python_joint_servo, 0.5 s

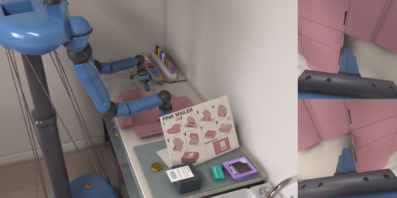R joints 4 11 86 23 -86 6, 544 -159 59, 19 38 -91, 12 91 40, 0. L joints 3 22 69 25 -88 -9, 585 151 58, 7 -42 -91, 11 91 -41, 0. Torso joints 831. Base. Camera -220 -1601 1238, 35 76 -54, 90 -43 -2
right.servo_j([0.067, 0.184, 1.493, 0.401, -1.508, 0.106])
right.gripper.move(0.000)
left.servo_j([0.057, 0.384, 1.205, 0.433, -1.537, -0.160])
left.gripper.move(0.000)
torso.move(0.831)
base.move(0.000, 0.000, 0.000)

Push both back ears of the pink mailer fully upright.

right.servo_j([-0.238, 0.301, 1.317, 0.066, -1.490, 0.382])
left.servo_j([-0.233, 0.396, 1.172, 0.096, -1.465, 0.101])
